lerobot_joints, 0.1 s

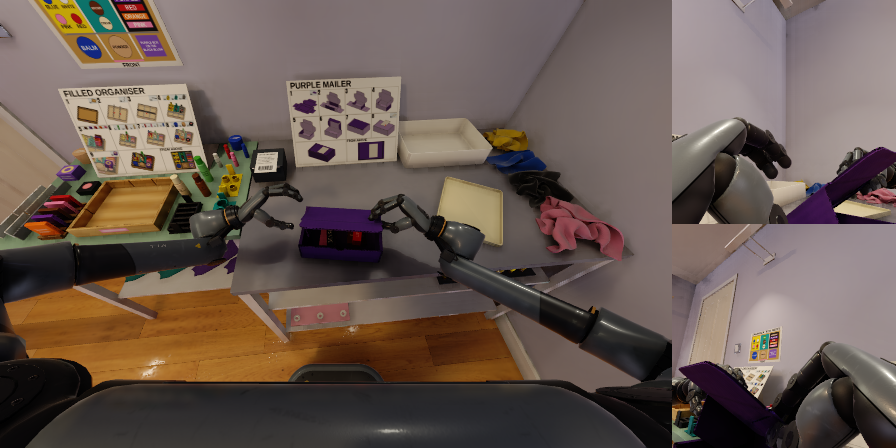R joints 9 63 -46 108 11 33 69, 491 -99 138, 11 89 -45, 63 29 73, 1, tips 16 29 122, 23 46 123, 6 47 124, -12 45 120. L joints 47 73 -89 102 41 53 56, 512 114 140, -2 -92 -38, -60 32 -73, 62, tips 17 -5 123, 27 -84 125, 6 -83 124, -16 -84 121. Torso joints 604. Base. Head 0 53. Camera 124 0 591, 61 0 -79, 0 -100 0
{"right_j1.pos": 9.4, "right_j2.pos": 63.4, "right_j3.pos": -46.0, "right_j4.pos": 108.2, "right_j5.pos": 10.9, "right_j6.pos": 33.0, "right_j7.pos": 69.1, "right_grip.pos": 1, "right_thumb_x.pos": 16.3, "right_thumb_y.pos": 29.5, "right_thumb_z.pos": 122.3, "right_index_x.pos": 23.4, "right_index_y.pos": 46.3, "right_index_z.pos": 123.3, "right_middle_x.pos": 5.6, "right_middle_y.pos": 47.1, "right_middle_z.pos": 124.4, "right_ring_x.pos": -12.4, "right_ring_y.pos": 45.2, "right_ring_z.pos": 120.1, "left_j1.pos": 47.0, "left_j2.pos": 73.0, "left_j3.pos": -89.1, "left_j4.pos": 102.0, "left_j5.pos": 40.9, "left_j6.pos": 52.8, "left_j7.pos": 56.1, "left_grip.pos": 64, "left_thumb_x.pos": 16.5, "left_thumb_y.pos": -5.2, "left_thumb_z.pos": 123.5, "left_index_x.pos": 26.9, "left_index_y.pos": -83.5, "left_index_z.pos": 124.8, "left_middle_x.pos": 5.6, "left_middle_y.pos": -83.3, "left_middle_z.pos": 124.4, "left_ring_x.pos": -15.9, "left_ring_y.pos": -83.9, "left_ring_z.pos": 121.5, "t1.pos": 603.5, "forward.pos": 0.0, "left.pos": 0.0, "turn_left.pos": 0.0, "pan.pos": 0.0, "tilt.pos": 52.7}

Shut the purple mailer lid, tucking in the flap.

{"right_j1.pos": 9.8, "right_j2.pos": 63.6, "right_j3.pos": -46.4, "right_j4.pos": 108.1, "right_j5.pos": 10.8, "right_j6.pos": 32.6, "right_j7.pos": 69.5, "right_grip.pos": 0, "right_thumb_x.pos": 21.3, "right_thumb_y.pos": 66.5, "right_thumb_z.pos": 105.3, "right_index_x.pos": 21.4, "right_index_y.pos": 28.3, "right_index_z.pos": 113.3, "right_middle_x.pos": 5.6, "right_middle_y.pos": 32.1, "right_middle_z.pos": 114.5, "right_ring_x.pos": -12.5, "right_ring_y.pos": 43.3, "right_ring_z.pos": 119.2, "left_j1.pos": 48.3, "left_j2.pos": 78.5, "left_j3.pos": -89.3, "left_j4.pos": 105.0, "left_j5.pos": 38.9, "left_j6.pos": 49.6, "left_j7.pos": 58.1, "left_grip.pos": 61, "left_thumb_x.pos": 16.6, "left_thumb_y.pos": -8.8, "left_thumb_z.pos": 123.5, "left_index_x.pos": 26.5, "left_index_y.pos": -83.8, "left_index_z.pos": 124.8, "left_middle_x.pos": 5.6, "left_middle_y.pos": -83.8, "left_middle_z.pos": 124.1, "left_ring_x.pos": -16.1, "left_ring_y.pos": -84.1, "left_ring_z.pos": 121.5, "t1.pos": 603.4, "forward.pos": 0.0, "left.pos": 0.0, "turn_left.pos": 0.0, "pan.pos": 0.0, "tilt.pos": 52.7}
